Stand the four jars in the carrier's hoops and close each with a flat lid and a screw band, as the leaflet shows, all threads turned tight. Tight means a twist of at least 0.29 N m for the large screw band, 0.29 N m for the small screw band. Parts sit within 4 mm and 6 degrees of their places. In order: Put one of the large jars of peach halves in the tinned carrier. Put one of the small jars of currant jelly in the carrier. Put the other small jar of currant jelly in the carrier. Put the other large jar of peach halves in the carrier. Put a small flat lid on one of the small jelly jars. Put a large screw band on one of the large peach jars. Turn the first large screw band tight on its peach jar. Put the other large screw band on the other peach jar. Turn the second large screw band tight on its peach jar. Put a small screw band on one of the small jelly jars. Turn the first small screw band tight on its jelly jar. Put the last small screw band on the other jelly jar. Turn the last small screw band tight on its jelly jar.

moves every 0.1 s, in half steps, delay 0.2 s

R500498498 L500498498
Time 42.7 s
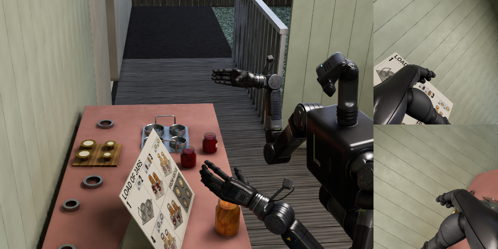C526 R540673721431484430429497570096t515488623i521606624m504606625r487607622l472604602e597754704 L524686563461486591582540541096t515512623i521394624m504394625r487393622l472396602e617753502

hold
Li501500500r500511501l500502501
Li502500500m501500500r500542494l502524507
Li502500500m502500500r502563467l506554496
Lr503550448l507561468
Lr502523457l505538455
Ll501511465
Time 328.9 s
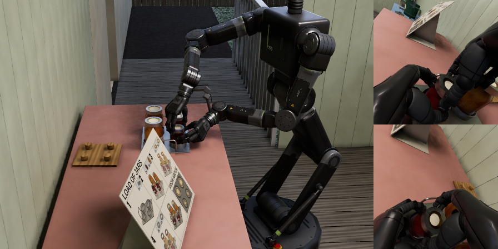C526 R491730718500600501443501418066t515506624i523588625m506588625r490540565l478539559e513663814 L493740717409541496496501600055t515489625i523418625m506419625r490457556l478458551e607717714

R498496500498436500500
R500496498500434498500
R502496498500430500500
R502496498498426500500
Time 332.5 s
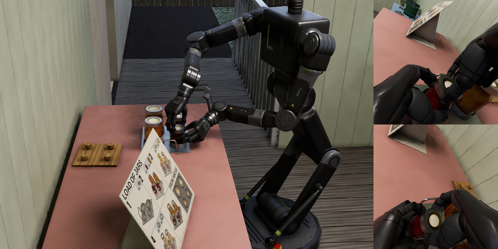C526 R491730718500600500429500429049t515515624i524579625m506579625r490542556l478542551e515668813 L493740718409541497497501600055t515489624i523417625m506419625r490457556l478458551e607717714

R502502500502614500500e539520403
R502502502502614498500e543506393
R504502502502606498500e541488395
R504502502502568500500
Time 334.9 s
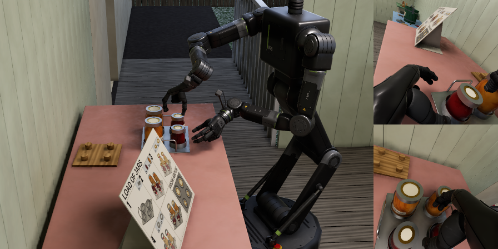C526 R486715732490598485410498544066t515506624i524587626m507588626r490541563l478539558e515665807 L511737713415553497501508600078t515500624i524407626m506407626r490459564l478461558e622720707

R461478605508472519500r500499501e507480629 L550494454483510468500
R463482603512470519500 L548492454483510468500
R462484607514470519500 L549488448483512466500e523484442
R466486607517472516500r500500501 L547484446485514467500e522478436
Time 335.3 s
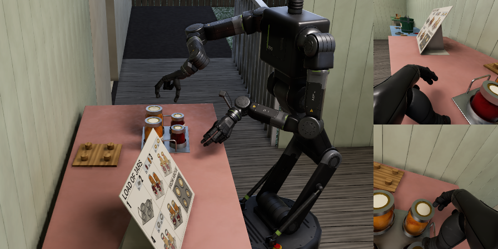C526 R477709753479596481405485527066t515506624i524587626m507588626r490541565l478539559e513661834 L521738705429570495511519598078t515500624i524407626m506407626r490459566l478461559e629719698

R471486604519474514500 L545476440485516469500e522472430
R478486594517478512500 L542468433487518471500e523466426
R483490579513484509500 L535456425488522473500e519456417
R489492557509488507500 L523446422490526475500e514446409
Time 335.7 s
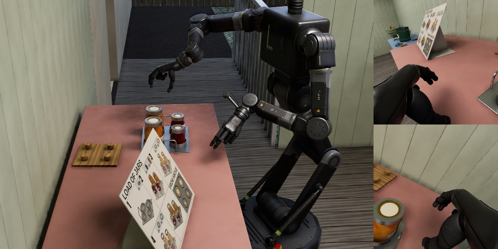C526 R470706775471595487404472505066t515506624i524587626m507588626r490540566l478539559e520655858 L532735694446584492526526593078t515500624i524407626m506407626r490459566l478461559e634715685

R495494532506494505500 L501442420490528481500e506438410
R499496514502498502500 L479444422487532485500e497434415
L458450426485532489500e484436430
L442462431483532490500
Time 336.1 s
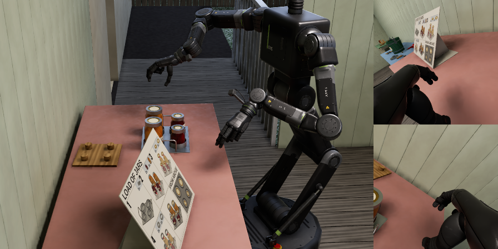C526 R467704789467594491406467494066t515506624i524587626m507588626r490540566l478539559e526651870 L537726678460591493546527584078t515500624i524407626m506407626r490459566l478461559e637704667

L433478440483528492500
L434492452481524490500
L447500465483518490500
L462504479487514493500
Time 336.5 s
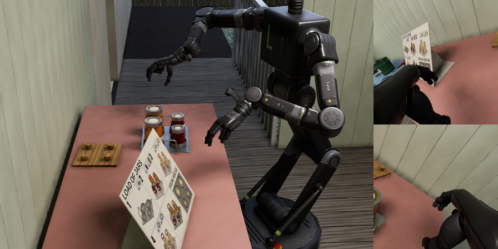C526 R467704789467594491406466493066t515506624i524587626m507588626r490540566l478539559e526651870 L526718664466593490566531569078t515500624i524407626m506407626r490459566l478461559e632693656

L479506488492508497500
L492502495
hold
L502498502500500500500
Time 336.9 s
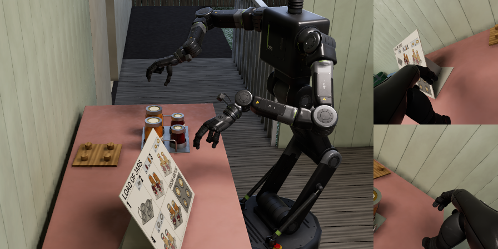C526 R467705789467594491406466494066t515506624i524587626m507588626r490540566l478539559e526651870 L517719658470594485574534558078t515500624i524407626m506407626r490459566l478461559e625691655

hold
hold
hold
hold
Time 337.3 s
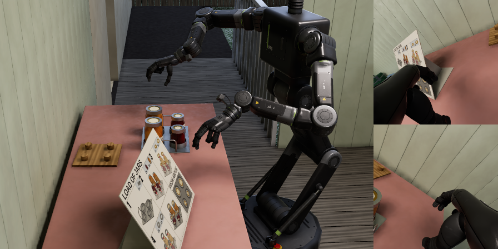C526 R467704789467594491406466494066t515506624i524587626m507588626r490540566l478539559e526651870 L517719658470594484574534558078t515500624i524407626m506407626r490459566l478461559e625692655

hold
hold
hold
hold
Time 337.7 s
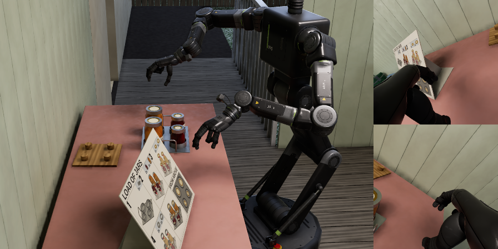C526 R467704789467594491406466494066t515506624i524587626m507588626r490540566l478539559e526651870 L517719658470594484574534558078t515500624i524407626m506407626r490459566l478461559e625692655

done
